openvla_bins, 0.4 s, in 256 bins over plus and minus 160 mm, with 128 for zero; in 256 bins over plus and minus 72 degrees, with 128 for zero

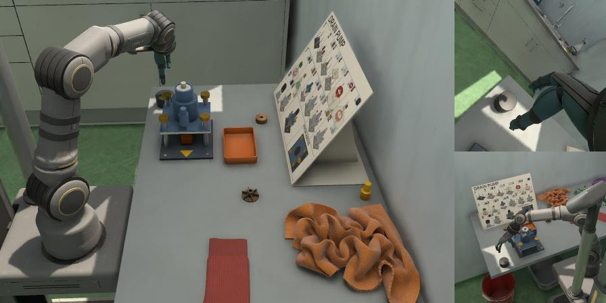R -178 -224 1361, 1 77 64, -2 -64 77, 72, tips 13 -4 105, 18 81 106, 4 82 105. Base. Camera 809, -1 -77 -63

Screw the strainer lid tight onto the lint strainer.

123 145 156 126 108 113 229 128 128 128 128 128 128 128 128 128 128 128 128
